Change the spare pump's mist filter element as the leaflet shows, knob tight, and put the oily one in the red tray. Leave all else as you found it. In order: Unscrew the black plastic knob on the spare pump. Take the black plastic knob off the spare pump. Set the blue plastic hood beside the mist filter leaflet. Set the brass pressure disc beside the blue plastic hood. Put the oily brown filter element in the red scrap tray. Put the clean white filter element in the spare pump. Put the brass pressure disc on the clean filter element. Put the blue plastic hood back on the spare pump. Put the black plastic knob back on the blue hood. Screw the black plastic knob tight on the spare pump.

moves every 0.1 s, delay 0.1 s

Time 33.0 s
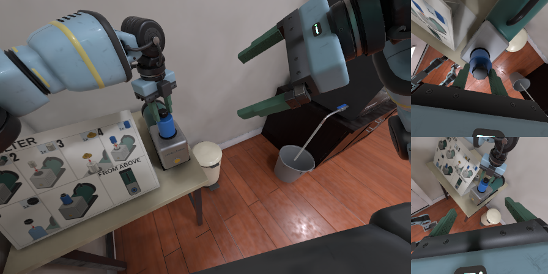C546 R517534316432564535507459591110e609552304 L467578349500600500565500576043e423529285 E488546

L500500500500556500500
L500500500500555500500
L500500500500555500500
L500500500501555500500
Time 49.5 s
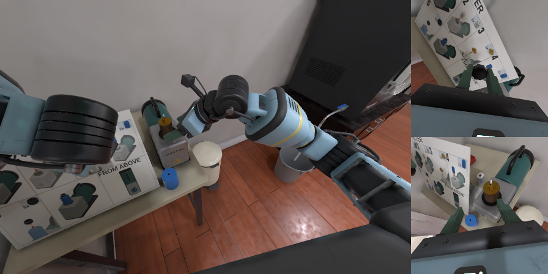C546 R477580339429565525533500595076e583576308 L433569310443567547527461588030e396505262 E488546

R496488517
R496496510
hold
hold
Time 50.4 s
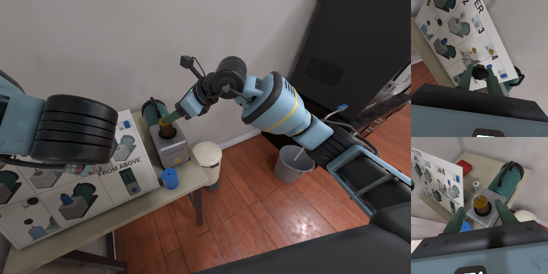C546 R473576348427564525532500595054e578573311 L433569310443567547527461588030e395505262 E488546

R480517507
R483514506
R489509504
R495505502
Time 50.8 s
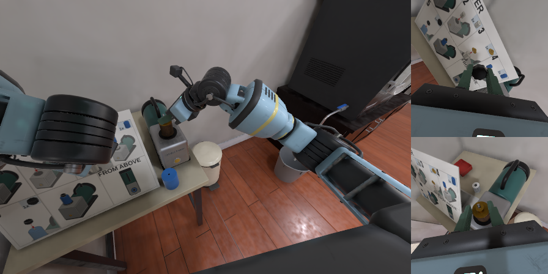C546 R466582351427564525532500595036e572575311 L433569310443567547527461588030e396505262 E488546

hold
hold
hold
R500500500500501500464
hold
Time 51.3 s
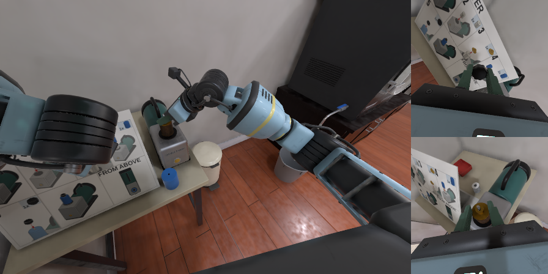C546 R466582351427564525533500594036e572575311 L433569310443567547527461588030e396505262 E488546

hold
hold
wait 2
R500494500
R500484500
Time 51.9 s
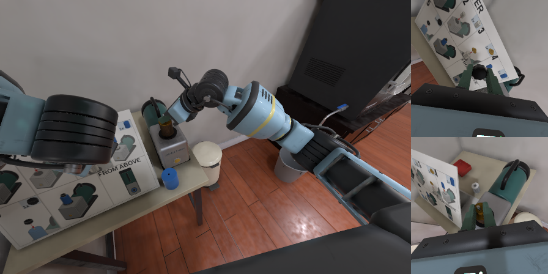C546 R466582351428564526533500594016e572575311 L433569310443567547527461588030e395505262 E488546

R500474500
R500469499
R503475496500501501500
R508490490500502501500
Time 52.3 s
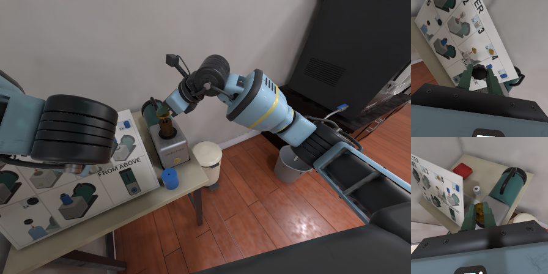C546 R466572351428564526533500594016e570570312 L433569310443567547527461588030e396505261 E488546

R514508486501502501500
R517524483501502502500
R518536481500502501500
R519542481500502501500
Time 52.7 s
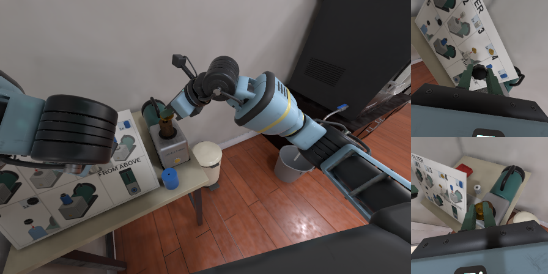C546 R471574345427562529536499593016e577574311 L433569310443567547527461588030e395505262 E488546

R519545482
R518547483499501500500e526523480
R517548485499502499500e524520480
R516549487
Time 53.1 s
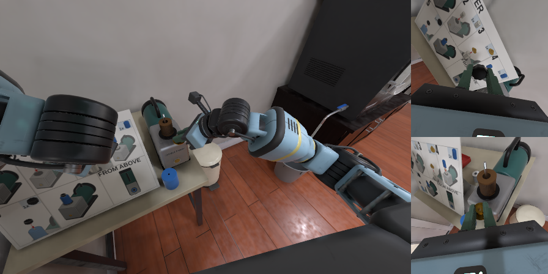C546 R480597337428562531539500592016e591588300 L433569310443567547527461588030e395505261 E488546

R515550489500501499500
R513551491499502499500
R510549494
R506545496500501499500
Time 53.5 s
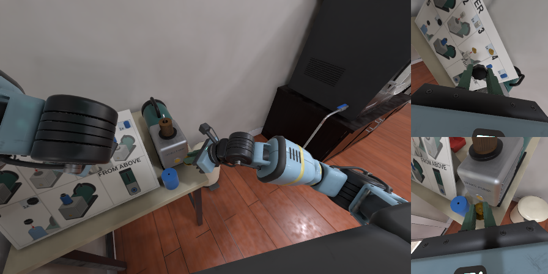C546 R486619332430564532541500591016e598597291 L433569310443567547527461588030e395505262 E488546

R503537498
R501526499500501500500e500507493
R500516500
hold
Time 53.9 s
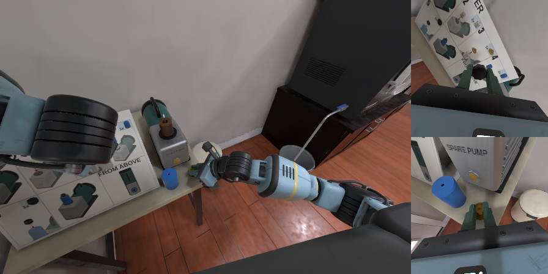C546 R488633331430564533542500591016e598601287 L433569310443567547527461588030e396505262 E488546

hold
hold
hold
R500500500
R500502500
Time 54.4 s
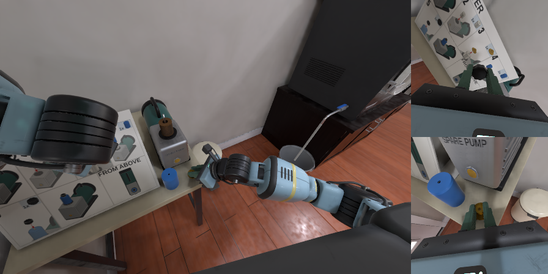C546 R488634331430564533542500591016e598601287 L433570310443567547527461588030e395505262 E488546

R500504500
R500504500
R501504500
R501505499
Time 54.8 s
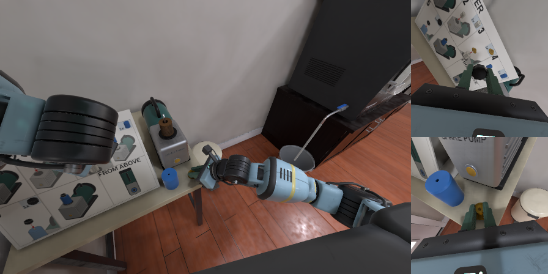C546 R488635331430564533542500591016e598601286 L433570310443567547527461588030e396505262 E488546

R500505500
R500500500
hold
hold
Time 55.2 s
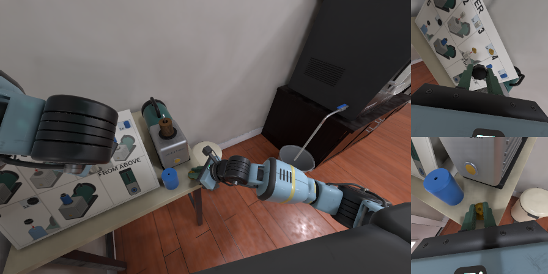C546 R488636331430564533542500591016e598601286 L433570310443567547527461588030e396505262 E488546

hold
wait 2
R500500500500500500540
R500500500500500500540
R500500500500500500540
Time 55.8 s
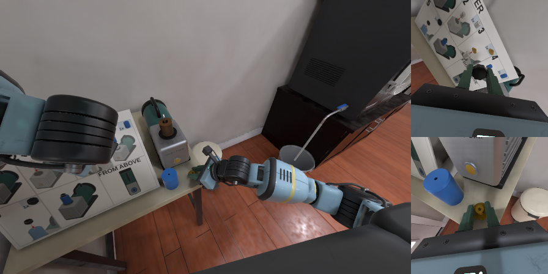C546 R488636331430564533542500591032e598601286 L433570310443567547527461588030e395505262 E488546

R500500500500500500527
hold
hold
hold
R502494499
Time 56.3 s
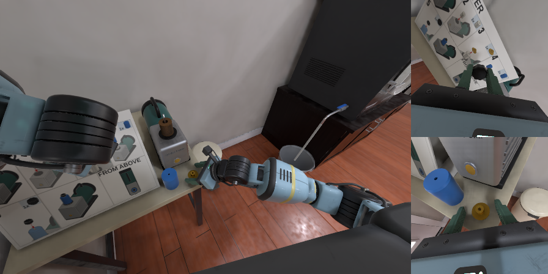C546 R488636331430564533542500591066e598601286 L433569310443567547527461588030e395505262 E488546

R504484498
R506472498500501500500
R506463498500502500500
R502457501500503500500
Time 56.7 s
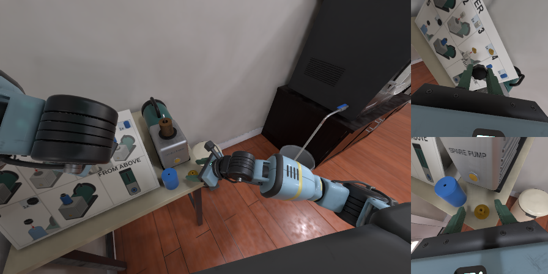C546 R490625330431564534544500590066e600598287 L433569310443567547527461588030e395505262 E488546

R495453507500504500500e491485519
R487451512500504500500
R483452515499504499500
R480454518499504499500
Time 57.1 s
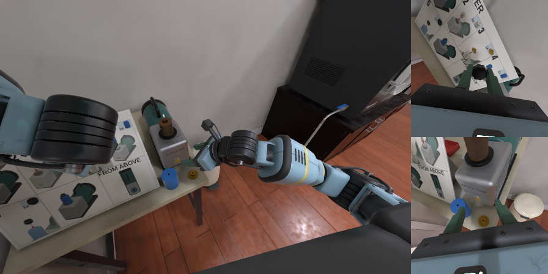C546 R485604335433564538549500587066e593592297 L433569310443567547527461588030e396505262 E488546

R478455520500505500500
R477461520500505500500
R478467520500505500500
R481478518500505500500
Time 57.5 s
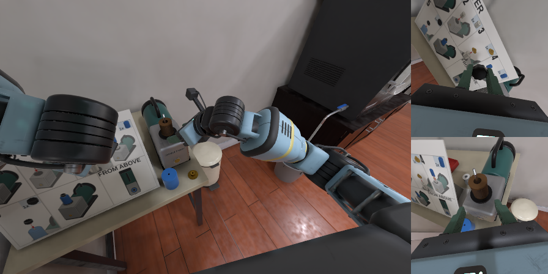C546 R477588343436564542555500584066e582586304 L433569310443567547527461588030e396505262 E488546

R484490514500504499500
R490498509500503500500
hold
hold
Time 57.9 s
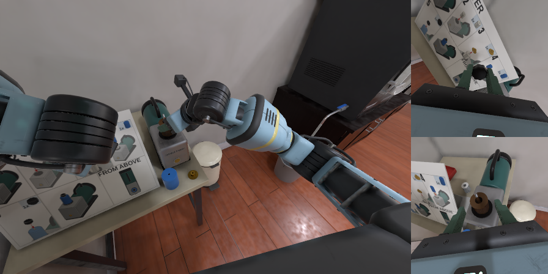C546 R471584348438565545559500581066e572582308 L433569310443567547527461588030e396505261 E488546

R500500500
hold
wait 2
R495506503
R489512508
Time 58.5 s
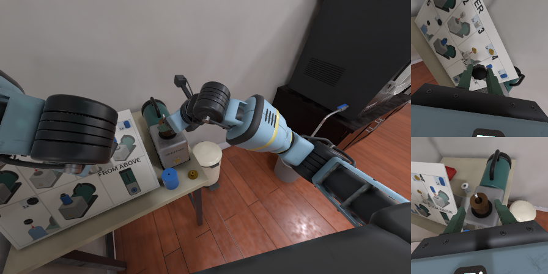C546 R471584348438565545559500581066e572582308 L433569310443567547527461588030e395505261 E488546

R485515511
R484516511
R486514509
R491510507
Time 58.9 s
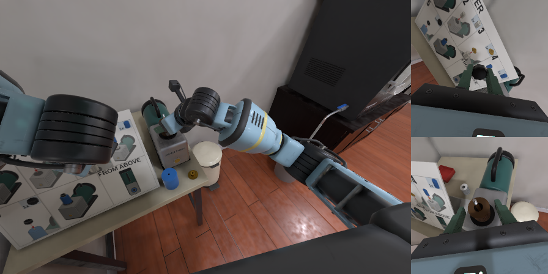C546 R465590352438565545559500581066e567583307 L433569310443567547527461588030e396505261 E488546

R496505504
hold
hold
R500500499500500500473
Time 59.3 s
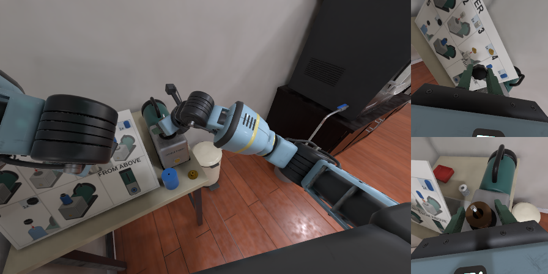C546 R462593354438565545559500581066e565584307 L433569310443567547527461588030e395505261 E488546

hold
R500500500
hold
hold
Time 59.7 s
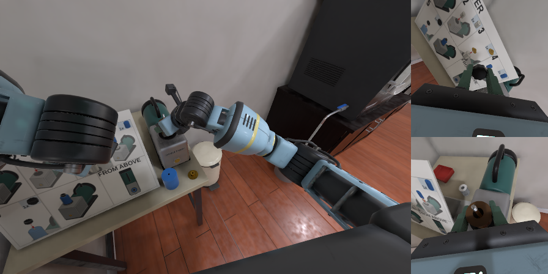C546 R462593354438565545559500581043e565584307 L433569310443567547527461588030e395505261 E488546

hold
R500498500500500500494
R500489500
R500479500
R500471500
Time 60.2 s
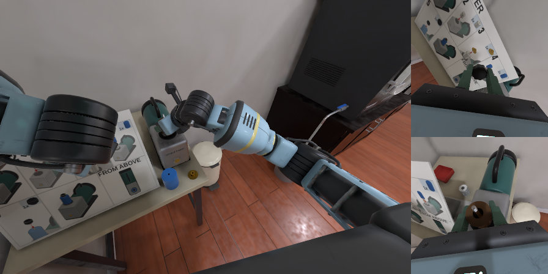C546 R462590354438565545559500581043e564582308 L433569310443567547527461588030e395505261 E488546

R500466499
R500464499
R500465500500501499500
R502470501500504499500
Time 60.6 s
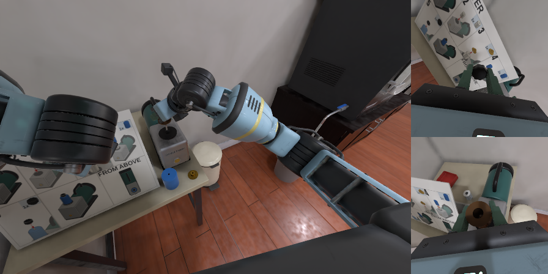C546 R462577354438565545559500581043e563576310 L433569310443567547527461588030e395505261 E488546

R504477502500507500500
R507483502500510500500
R511487503500512500500
R520488504499515500500
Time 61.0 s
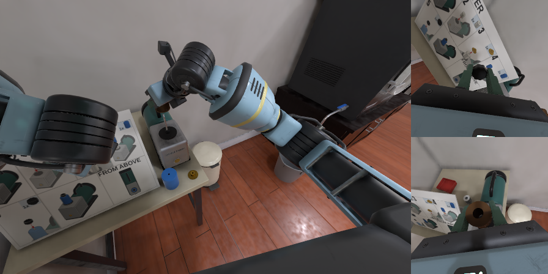C546 R464567354443565551567500575043e560570313 L433569310443567547527461588030e395505261 E488546

R529489505499517499500
R538490505499518499500
R544492505499518499500
R550495505499518500500e531490502
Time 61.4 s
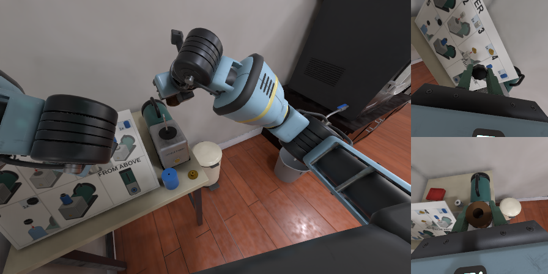C546 R476562356458566562583500556043e563567313 L433569310443567547527461588030e396505261 E488546

R554497504500517500500e540484501
R555498503500516499500e544482499
R554498502500515499500e544480496
R554499502500514500500e541483493
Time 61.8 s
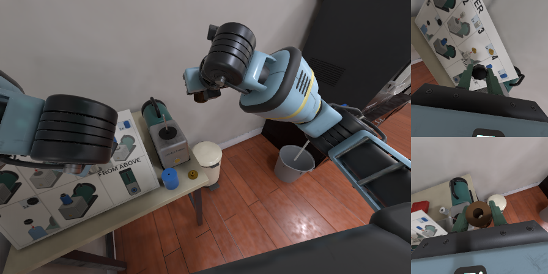C546 R502559358477566572595500530043e584559313 L433569310443567547527461588030e395505261 E488546

R554498502501514500500e538489490
R550498501500514500500e533488490
R542496501500512500500e529487490
R531497501500509500500e520492492
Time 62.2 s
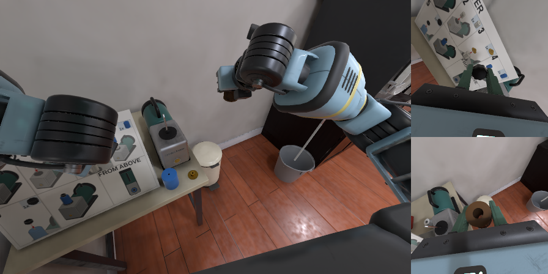C546 R525558359492565575600500510043e599554309 L433569310443567547527461588030e395505261 E488546

R521498501500507500500
R511499501
hold
hold
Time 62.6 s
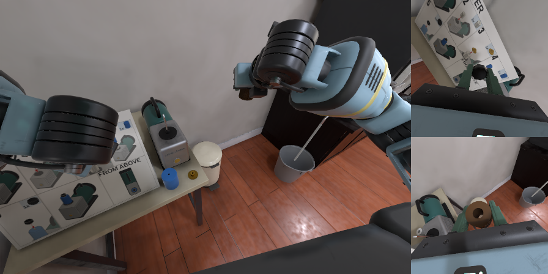C546 R532558359498565576600501502043e603553308 L433570310443567547527461588030e395505262 E488546

hold
hold
B500498503
B500496506
B500494509
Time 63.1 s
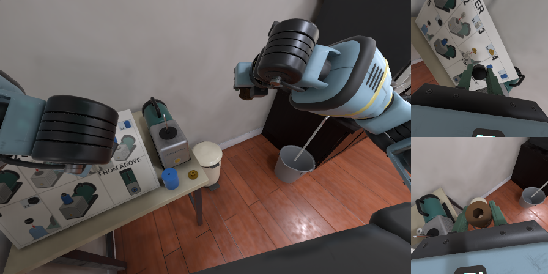C546 R532558359499565576600500502043e603553308 L433570310443567547527461588030e396505262 E488546

B501492511
B501490514
B501488517
B501486520
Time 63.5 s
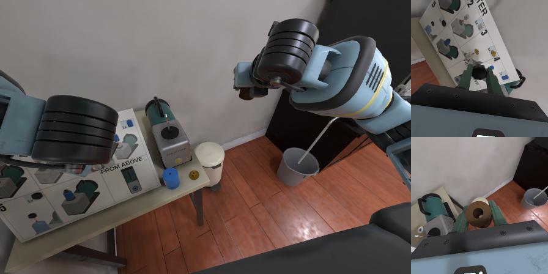C546 R532558359499565576600500502043e603553308 L433570310443567547527461588030e396505262 E488546

B501484523
B501482525
B501480528
B502479531
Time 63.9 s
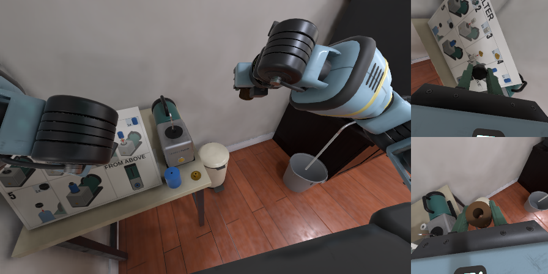C546 R532558359499565576600500502043e603553308 L433570310443567547527461588030e396505262 E488546

B502477533
B502475535
B502474537
B503473540
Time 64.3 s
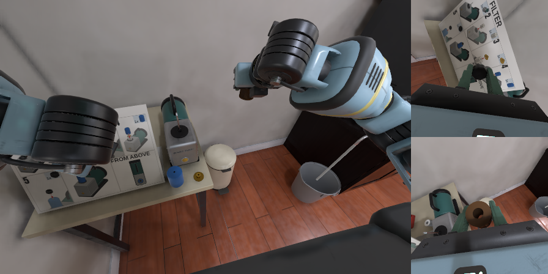C546 R532558359499565576600500502043e603553306 L433570310443567547527461588030e395505263 E488546

B503471542
B503469544
B503468546
B503467547
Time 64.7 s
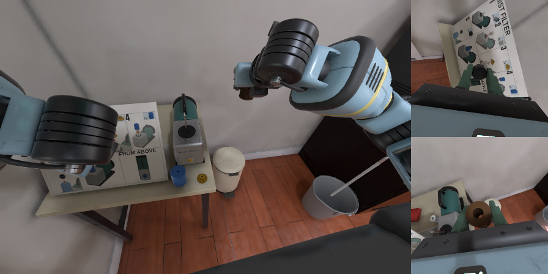C546 R532558359499565576600500502043e602553308 L433570310443567547527461588030e395505262 E488546

B503466549
B504465551
B504464552
B504463553
